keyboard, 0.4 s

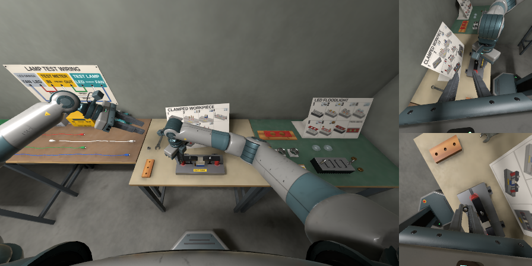R -106 657 381, 0 100 1, 56 0 83, 16. L -273 447 433, 67 71 22, 31 1 -95, 42. Base. Head 0 48. Camera 793, 0 75 67, 100 0 0

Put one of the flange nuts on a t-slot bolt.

R> d43 f4 w23 q2 x16
